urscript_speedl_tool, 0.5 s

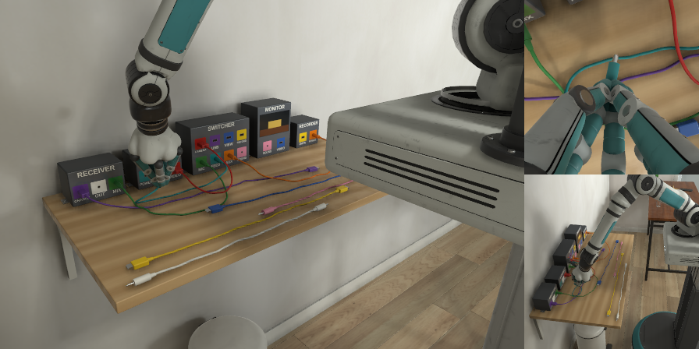R -225 349 823, -8 92 39, 80 29 -52, 0, tips 0 -9 150, 6 -3 150, 9 5 151, 0 5 149, -5 -2 150. Base. Camera 1336, 0 38 93, 100 -1 0

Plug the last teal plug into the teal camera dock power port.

speedl(in_tool([0.022, -0.039, 0.031, 0.20, 0.14, -0.86]), a=5)
rq_move(127)
set_thumb([0.000, 0.000, 0.000])
set_index([0.000, 0.000, 0.000])
set_middle([0.000, 0.000, 0.000])
set_ring([0.000, 0.000, 0.000])
set_little([0.000, 0.000, 0.000])
set_base([0.000, 0.000, 0.000])
